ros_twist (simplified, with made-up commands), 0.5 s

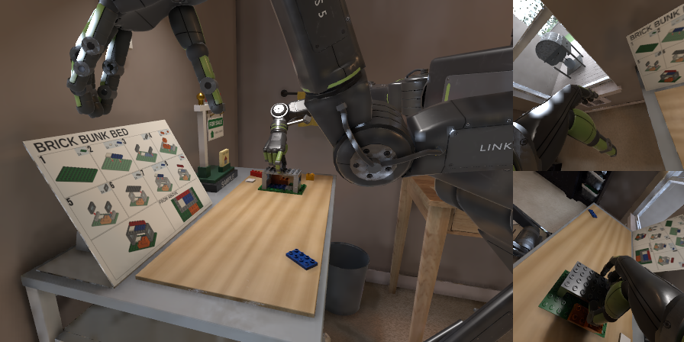R 331 -509 78, -8 7 -99, 40 92 3, 35, tips 16 13 111, 16 82 112, 7 44 66, -10 42 59, -21 41 53. L 582 133 337, 0 0 -100, -100 0 0, 96, tips 15 12 123, 21 -106 124, 4 -106 125, -13 -107 122, -28 -104 102. Base. Camera 510 443 348, -9 -96 -27, -100 9 0

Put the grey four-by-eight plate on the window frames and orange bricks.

right_twist: {linear: {x: -0.002, y: 0.003, z: 0.007}, angular: {x: 0.00, y: 0.01, z: 0.00}}
right_gripper: {position: 0.033}
right_thumb: {thumb_x: 0.000, thumb_y: -0.009, thumb_z: 0.001}
right_index: {index_x: -0.001, index_y: 0.010, index_z: 0.002}
right_middle: {middle_x: 0.000, middle_y: 0.000, middle_z: 0.000}
right_ring: {ring_x: 0.000, ring_y: 0.000, ring_z: 0.000}
right_little: {little_x: 0.000, little_y: 0.000, little_z: 0.000}
left_twist: {linear: {x: 0.001, y: 0.001, z: 0.000}, angular: {x: 0.00, y: 0.00, z: 0.00}}
left_gripper: {position: 0.096}
left_thumb: {thumb_x: 0.000, thumb_y: 0.000, thumb_z: 0.000}
left_index: {index_x: 0.000, index_y: 0.000, index_z: 0.000}
left_middle: {middle_x: 0.000, middle_y: 0.000, middle_z: 0.000}
left_ring: {ring_x: 0.000, ring_y: 0.000, ring_z: 0.000}
left_little: {little_x: 0.000, little_y: 0.000, little_z: 0.000}
cmd_vel: {linear: {x: 0.000, y: 0.000}, angular: {z: 0.000}}
